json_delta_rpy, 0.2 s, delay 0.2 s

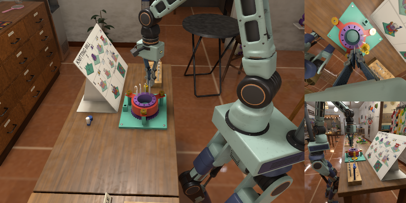R 284 -336 1011, 0 0 -100, 64 -77 0, 2. Base. Camera 532 463 1573, -24 -74 -63, -95 30 0

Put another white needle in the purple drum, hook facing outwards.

{"arm": {"position": {"x": -0.9, "y": 0.3, "z": -7.0}, "grip": 0.00}}
